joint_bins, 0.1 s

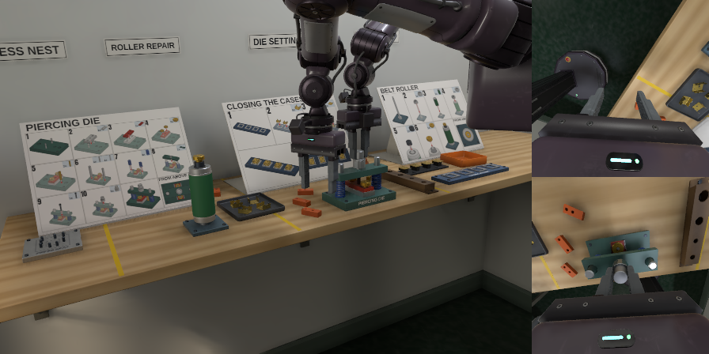R joints 125 15 -130 114 -50 19 -142, 416 -61 132, 0 -1 -100, -56 -83 0, 24. L joints 114 48 -123 121 -70 6 64, 404 201 119, 0 0 -100, 100 -10 0, 59. Torso joints 780. Base. Camera -5 998 399, 55 -79 -28, -83 -55 -5

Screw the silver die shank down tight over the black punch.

123 131 134 127 120 126 168 40 128 128 128 128 128 128 128 137 128 128 128 128
